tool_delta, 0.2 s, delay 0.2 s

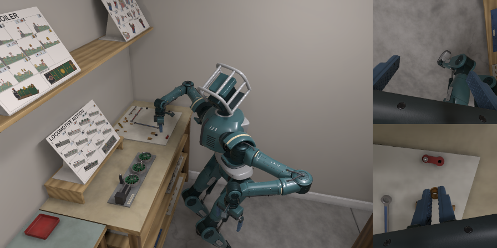R -153 1035 1537, 1 100 0, 11 0 -99, 12. L 228 1074 820, 0 100 0, -72 0 70, 110. Base. Camera 1107, 1 54 84, 100 -2 0

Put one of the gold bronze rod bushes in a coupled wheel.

R463593456500500449488 L500500500 B500500500
